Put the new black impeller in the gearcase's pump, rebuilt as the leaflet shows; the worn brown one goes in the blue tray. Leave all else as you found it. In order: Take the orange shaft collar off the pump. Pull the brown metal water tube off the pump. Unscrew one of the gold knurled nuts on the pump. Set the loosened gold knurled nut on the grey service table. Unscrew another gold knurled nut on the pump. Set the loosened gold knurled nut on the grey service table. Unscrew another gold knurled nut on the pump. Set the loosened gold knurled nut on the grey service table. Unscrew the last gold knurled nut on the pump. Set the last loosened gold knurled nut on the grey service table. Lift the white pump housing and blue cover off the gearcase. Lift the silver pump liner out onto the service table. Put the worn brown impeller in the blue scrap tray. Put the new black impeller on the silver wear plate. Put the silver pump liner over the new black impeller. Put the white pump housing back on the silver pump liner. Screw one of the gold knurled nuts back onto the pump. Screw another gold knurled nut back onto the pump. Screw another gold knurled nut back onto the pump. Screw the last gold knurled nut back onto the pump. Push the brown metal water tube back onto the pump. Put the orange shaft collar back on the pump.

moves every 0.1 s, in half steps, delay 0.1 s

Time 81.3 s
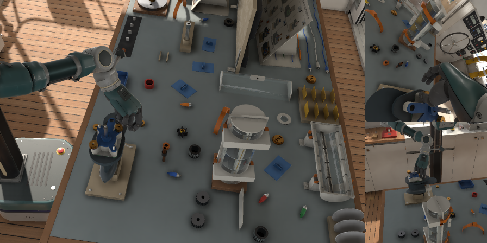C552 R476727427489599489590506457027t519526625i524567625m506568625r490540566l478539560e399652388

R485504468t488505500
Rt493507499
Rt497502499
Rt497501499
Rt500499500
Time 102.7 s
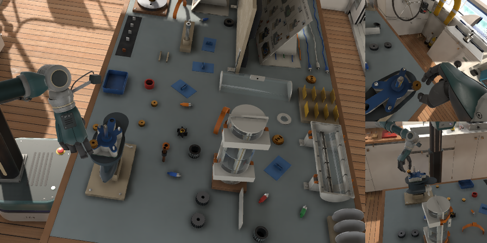C552 R448727406512599511532506406028t516525625i524567626m506567625r490540566l479539559e368660379

R578500538
R573498505
R532498472
R468498457
R428496462t501500500
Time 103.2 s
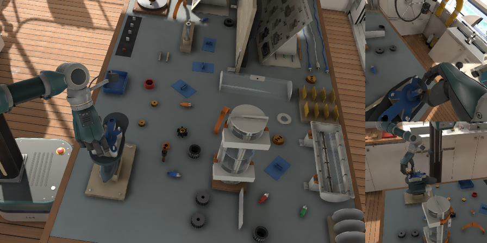C552 R460727407511599511533507406026t514526625i524567626m506567625r490540566l479539559e379662380

R439498479
Rt496509498
Rt499503499
hold
hold
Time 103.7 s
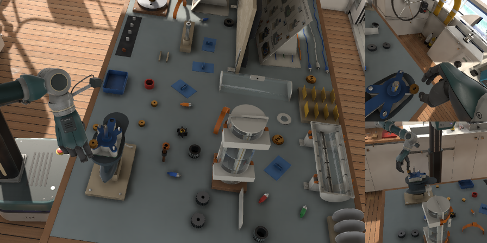C552 R450727403511599511533507406026t515527624i524567626m506567625r490540566l479539559e367660379

hold
hold
R496496501
hold
hold
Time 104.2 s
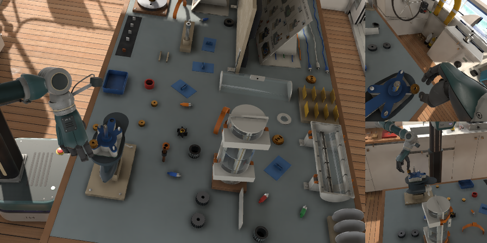C552 R450727403511599511533506406026t515527624i524567626m506567625r490540566l479539559e368660379

hold
R487500527
R484500551
R526498551
R571496536
R569498503i500494499
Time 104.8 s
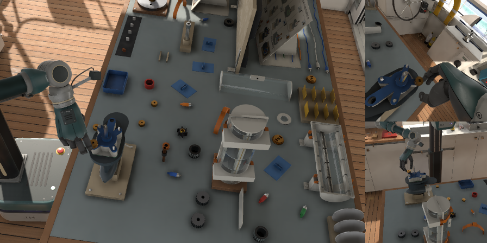C552 R450727410512599510532506405028t515527624i524573626m506567625r490540566l479539559e373662379

R529500469
R469498455
R426496466t501500500
R429498503
R463500534t497507499
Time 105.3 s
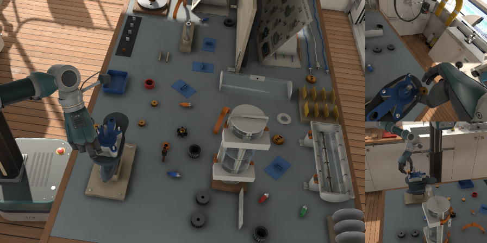C552 R453727406511599511533507406032t518520625i524567625m506567625r490540566l479539559e370661379

R529500549t499502500
R578500538
R572500504
R529500469
R466496455
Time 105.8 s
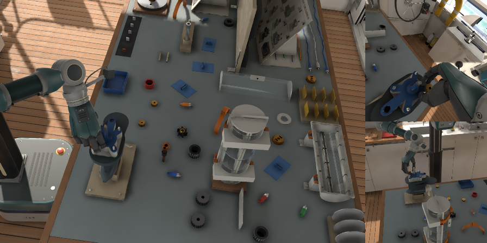C552 R459727411511599511533507406027t515527624i524568625m506569626r490540566l479539559e380663381

R424496468t501500500
R429500503
R466500534t496507499
R530500550t499502500
R572500540497500503500e587516515
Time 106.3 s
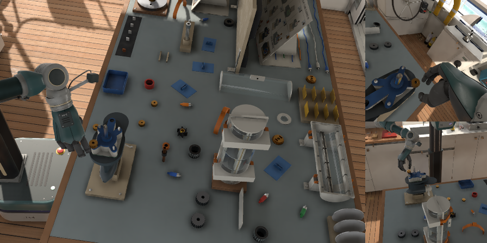C552 R448727408512599511533506406027t515526624i524567625m506567625r490540566l479539559e369661379

R549504516488498513500e570508513
R498504491480498523500
R477502486485500516500m500495499
R483500493494500505500
hold
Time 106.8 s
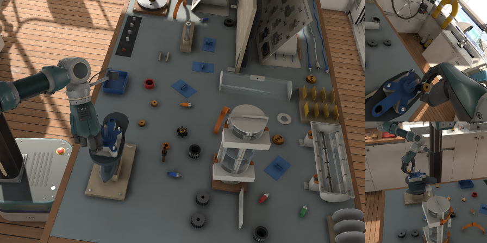C552 R455728410501600500533500405026t514527625i524567625m507568625r490540566l479539559e383663381

R500500500m500501500
hold
hold
R500498503
hold
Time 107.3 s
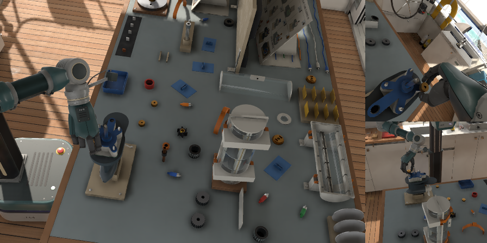C552 R454728409500600500533500405026t514526625i524567625m507568625r490540566l479539559e383663381

hold
R498500501
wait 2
Rt501505500i500497500m500497500
Rt501506500i500495500m500495500
Rt500506500i500495500m500495500
Rt500501499i500495500m500495500
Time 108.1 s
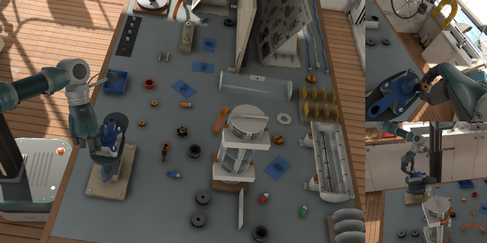C552 R454728409500600500533500405021t515528625i524564626m507564625r490540566l479539559e383663382

Rt501507498i499498499m500498499
Rt501514496i499495498m499496498r500500498l500501498
Rt502521494i499493498m499494497r500500497l501500497
Ri499492498m499493497r500500497l501500497
Rr500500497l501501498
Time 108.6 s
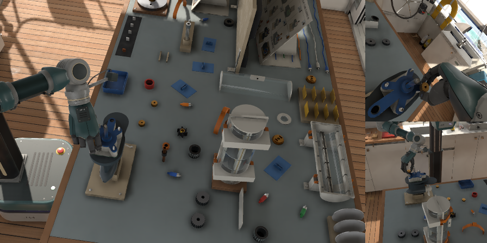C552 R454728409500600500533500405018t514530625i524563625m506563625r490540564l479539557e383663382

R498494501i498492497m500492497r500500497l501500498
R498490501r500500497l500500498
R498486501r500500497l500500498
R498482501
Rr500501497l500501498
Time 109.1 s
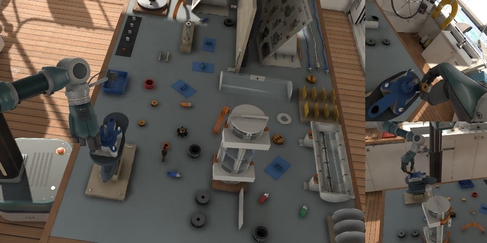C552 R454727409500600500533500405018t514530625i524562625m506563625r491540559l479540554e383663381

hold
hold
Rr499501499l500501499
R496492501
R494466500500504500500
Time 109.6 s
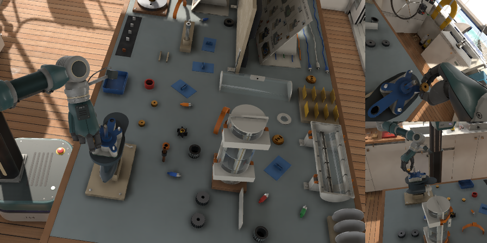C552 R454726409500600500533500405018t515530625i524563625m506563625r490541557l478541552e382663381

R488446489500514500500r500502499l500501499
R466460461500542500500
R446488435500568500500
R445518431500582500500
R453540440500586500500
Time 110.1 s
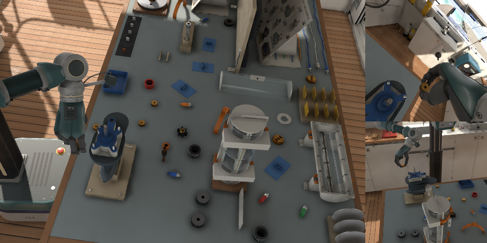C552 R447718398500600500496500400018t515530625i524563625m506563625r490543556l478542551e378661380

R469566461500586500500
R480586477498584501500
R487596485497582500500
R487598488499582498500e542522514
R484600488499582498500
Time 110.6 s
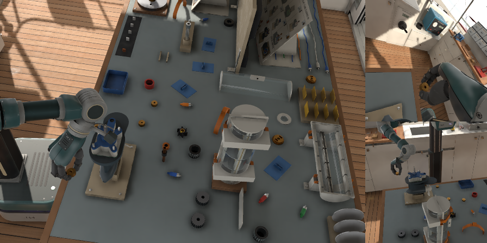C552 R441740389500600500426500433018t515530625i524563625m506563625r490543556l478542551e385666382

R488598486499582498500
R488600486500582497500
R490598488500578497500
R489596491499564498500
R492588494499546498500
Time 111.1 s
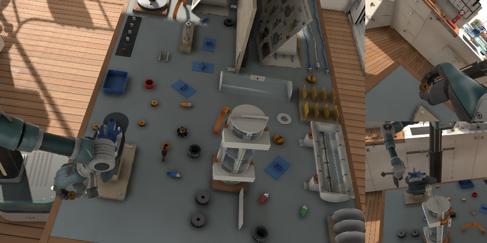C552 R438768386500600500400500502018t515530625i524563625m506563625r490543556l478542551e394676387

R495566497500524497500
R497546500
R497530503
R497518503
R497508503
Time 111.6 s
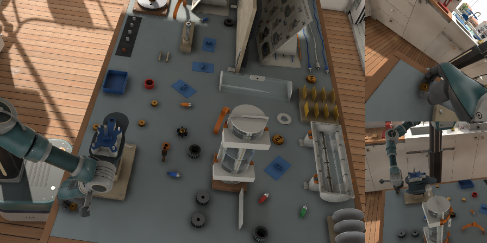C552 R437783385500600500402500518018t515530625i524563625m506563625r490543556l478542551e399685393

R498502501500500500500
hold
hold
Rt500512496i499494498m500494497
Rt500504499i500498499m500498499
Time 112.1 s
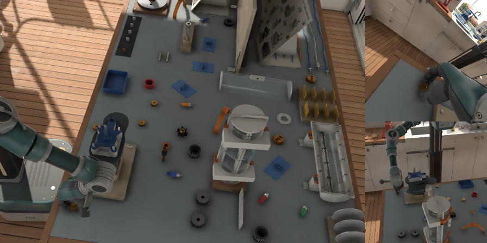C552 R437783385500600500402500518018t515531624i524563625m506563625r490543556l478542551e400686393

Rt500499500i500501500m500501500
Rt500498500i500501500m500501500
Rt500497500i500502500m500502500
Rt500497500i500502500m500502500
Rt500492500i500507500m500506500r500499502l500499501
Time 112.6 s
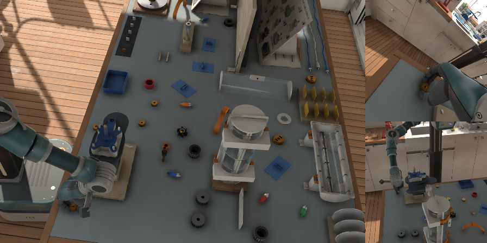C552 R437783385500600500402500518021t515529624i524565625m506565625r490543556l478542551e400686393

Rt500485500i499514500m500513500r500498504l500499502
Rt501478500i499521500m500521500r500497505l501498505
Rt501473499i499526499m500526499r500499506l500499503
Rt501482499i499524498m500523499l501498505
Rt500496500i500516498m500516499r500500504
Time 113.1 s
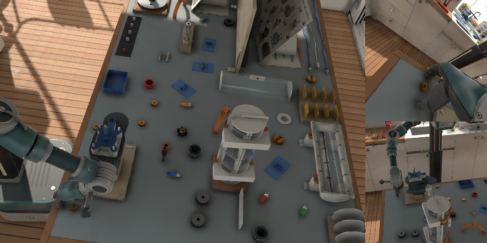C552 R437784385500600500402500518072t516503624i523591625m506589624r490540562l478540555e400686393

Rt499505501i501497501r500500502
Ri501489502m501502500r500500502l500500502
R497492503500498500500i501491501m501499501
R497464503500490500500i500494501m500493502
R497432503500476500500m500493502
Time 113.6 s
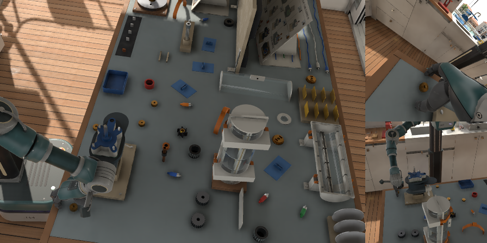C552 R437783385500600500401500517075t515505624i524590625m507599624r490541566l478539559e400686393

R495406504500448500500m500494501
R495394504500422503500m500495500
R498390504500412503500t500499500i500501500m500499500
R498390504500410503500t500507500i500497500m500497500r500500499l501500499
R498388504498408501500t500501500i500500499m500497500r500499500l501500500
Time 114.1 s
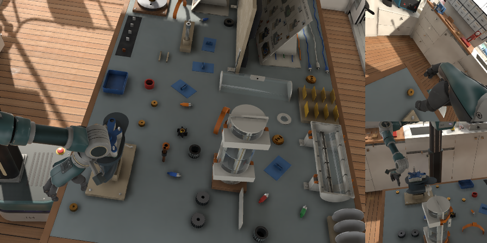C552 R437756385500600500410500457069t515505625i524588626m507591625r490541566l478539559e390672385

R498388504500408500500t500505500i500498500
R497390503501408502500t500497500i500501500r500500501l500500501
R498390501500408503500i500501500
R501392504498408501500
R505396512498408501500
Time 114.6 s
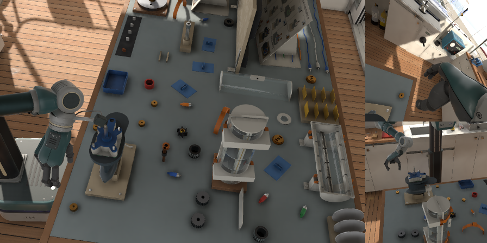C552 R437726385500600500474500403066t515507625i524587625m507588625r490540566l479539560e371661379

R514412522500408500500
R526432536500410500500
R540454552500410500500e467500499
R553474568500408500500e490506498
R563488578500408500500
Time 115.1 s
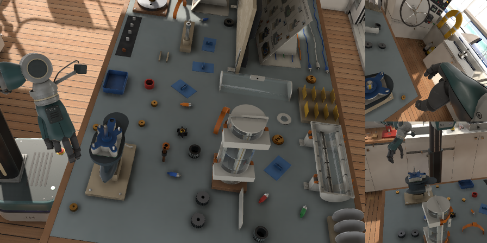C552 R444707394500600500556500417067t515506625i524588625m507588625r490540566l479539560e355658378

R569496586500408500500
R570502590500408500500
R564510582502416499500
R540540552502446499500
R515570524502476499500
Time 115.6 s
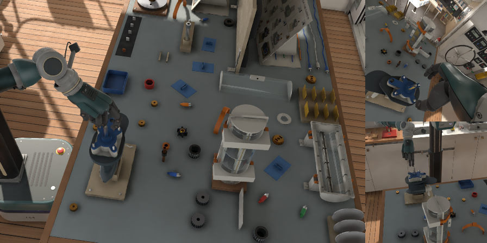C552 R462708415500600499599500484067t515506625i524588625m507588625r490540566l479539560e364659378

R501580507
R497576503
R497572503500500500500
R497566503
R498552501
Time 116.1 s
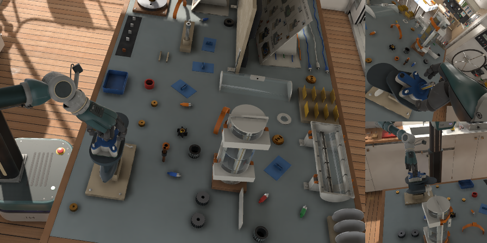C552 R463728417500600499599500490067t515506625i524588625m507588625r490540566l479539560e368660379

R497534503
R497516503
hold
hold
hold
R500496503
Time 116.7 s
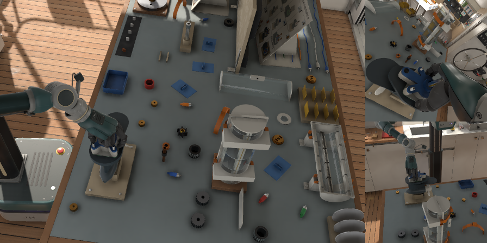C552 R463735417500600500599500490067t515506625i524588625m507588625r490540566l479539560e370662379

R501496502
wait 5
R497498503
hold
hold
R497498503t500502500i500497500m500497500
Rt500504500i500495500m500495500
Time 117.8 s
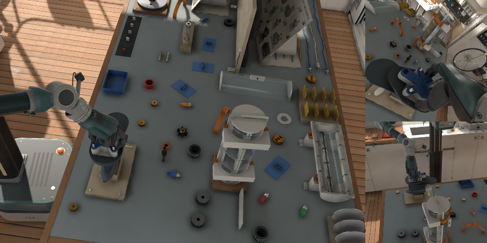C552 R463734417500600500599500490067t515506625i524588625m507588625r490540566l479539560e370662379

Ri500495500m500495500
Rt500504500i500495500m500495500
Rt500504500i500495500m500495500
Rt500504500i500495500m500495500
Rt500504500i500498500m500498500r500500499
Rt501517498i499493499m500493498r500500497l500500498
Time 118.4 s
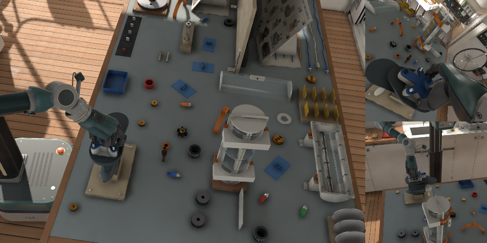C552 R463734417500600500599500490055t515510625i524580625m506580626r490540566l479539560e370662379

Rt502529495i499487499m499488497
Rt502532493i499485498m499486496r500500497l501500497
Rt503533492i499483497m500483495r500500497
R498488501i499482497r500500497l501501497
R497476503m500483496r500500497
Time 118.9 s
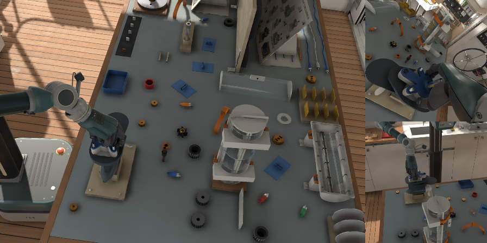C552 R463734417500600500599500490052t515513624i524580625m506579625r490540562l479539556e370662379

R497460503r500500497l500500498
R497448503l500500498
R498440504r500501497l500500498
R500438503
R500438503l500501498
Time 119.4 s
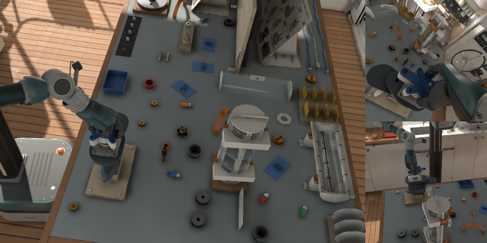C552 R463722417500600499599500490052t515513624i525580625m507579625r491541558l479540553e367660379

R497440503501500502500
R497446503r499501499
R497454503
R500472503
Ri497482497r500502499l500501500
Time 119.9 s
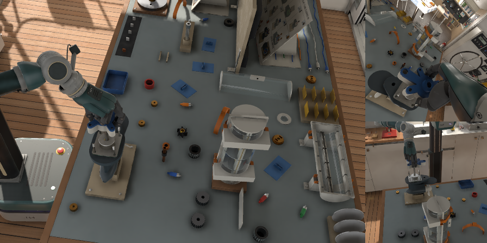C552 R463708417500600500599500490052t515513624i525580625m507579625r490542556l479541551e366659378

hold
R497498503
R497496505
R497480521502504499500
R499466541500510497500
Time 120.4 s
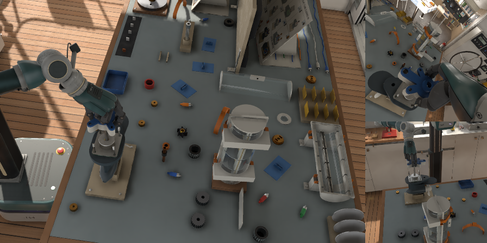C552 R463708417500600500599500489052t515513624i523580625m506579625r490543556l478542551e366659379

R498474571499516498500
R499488596500520500500
R501498608500522500500
R499498609500524500500
R498500608500524500500e611492539
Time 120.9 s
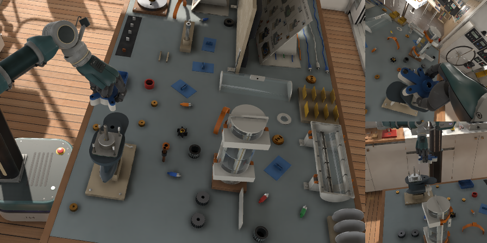C552 R463704439501600500596500472052t515513624i523580625m506579625r490543556l478542551e382661381

R497506606500524500500e613486550
R497524598499526498500
R497550588500526500500
R498572568502526499500
R498586549500526497500
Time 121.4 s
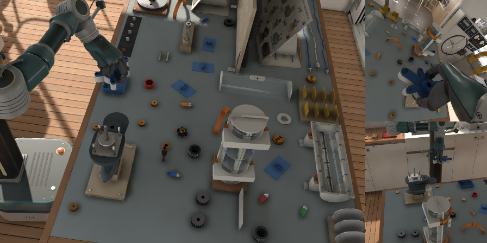C552 R463712465501600500587500450052t515513624i523580625m506579625r490543556l478542551e412663396

R496594538500524497500
R495598534502524499500e535540544
R496600532500522500500t501533493e536528548
R499598533499522498500e539522554
R498596531500524497500e537522558
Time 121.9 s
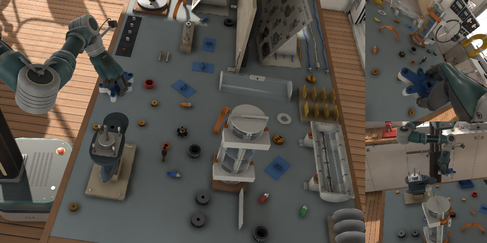C552 R462738474501600500573499432052t515513624i523580625m506579625r490543556l478542551e425674411

R499596530502524499500e531528558
R499596530502522499500e521544558
R498596528500522497500
R498594525499518498500
R497590521500514500500
